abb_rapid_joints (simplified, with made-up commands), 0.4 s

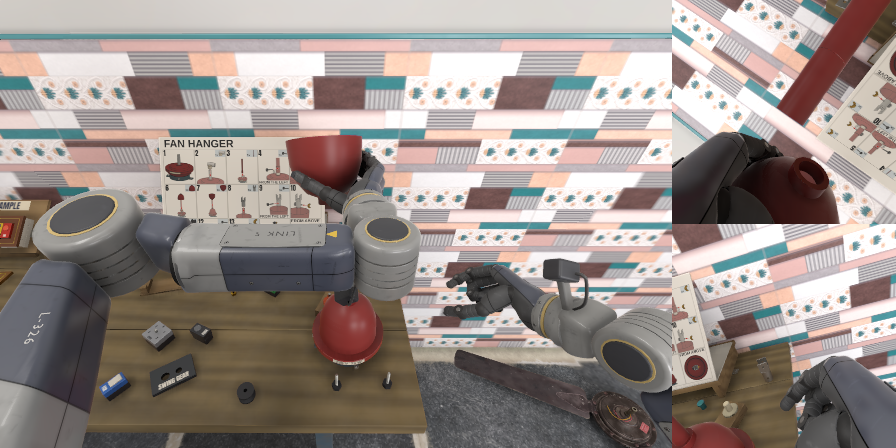R joints 88 55 -80 123 64 -55 64, 470 -200 971, 27 74 -62, 94 -34 1, 29, tips 15 17 125, 15 77 125, 6 43 75, -10 41 65, -22 39 59. L joints 4 99 -89 94 13 -98 -18, 580 16 1145, 73 67 13, -68 68 29, 96, tips 16 12 123, 21 -103 125, 4 -107 125, -13 -108 121, -28 -103 103. Torso joints 501. Base. Head 0 36. Camera 121 -2 1378, 81 0 -59, 0 -100 0
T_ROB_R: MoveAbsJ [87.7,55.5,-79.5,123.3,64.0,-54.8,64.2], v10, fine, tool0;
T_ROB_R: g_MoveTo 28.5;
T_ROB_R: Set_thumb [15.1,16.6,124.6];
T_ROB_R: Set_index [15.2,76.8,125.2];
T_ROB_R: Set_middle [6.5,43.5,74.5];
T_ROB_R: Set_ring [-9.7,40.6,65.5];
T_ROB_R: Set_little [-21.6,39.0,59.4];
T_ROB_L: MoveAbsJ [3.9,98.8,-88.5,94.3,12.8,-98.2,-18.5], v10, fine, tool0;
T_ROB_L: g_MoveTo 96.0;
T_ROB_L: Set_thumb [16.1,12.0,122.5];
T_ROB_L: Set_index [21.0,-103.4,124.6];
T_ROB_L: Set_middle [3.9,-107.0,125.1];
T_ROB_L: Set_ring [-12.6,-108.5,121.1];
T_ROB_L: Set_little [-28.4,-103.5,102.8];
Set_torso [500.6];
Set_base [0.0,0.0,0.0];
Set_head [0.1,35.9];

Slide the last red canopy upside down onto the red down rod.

T_ROB_R: MoveAbsJ [87.6,55.6,-79.3,123.3,64.1,-54.9,64.3], v10, fine, tool0;
T_ROB_R: Set_thumb [15.3,16.6,124.6];
T_ROB_R: Set_index [15.1,76.5,125.2];
T_ROB_R: Set_middle [5.6,43.5,74.1];
T_ROB_R: Set_ring [-9.7,40.6,65.2];
T_ROB_R: Set_little [-21.0,39.1,59.3];
T_ROB_L: MoveAbsJ [4.8,98.3,-106.1,103.6,-14.0,-96.0,-7.8], v200, fine, tool0;
T_ROB_L: g_MoveTo 87.4;
T_ROB_L: Set_thumb [10.1,3.0,123.5];
T_ROB_L: Set_index [19.6,-91.6,127.5];
T_ROB_L: Set_middle [4.9,-96.0,126.1];
T_ROB_L: Set_ring [-11.3,-100.1,123.1];
T_ROB_L: Set_little [-28.4,-104.5,101.8];
Set_torso [499.6];
Set_base [0.1,-0.1,0.0];
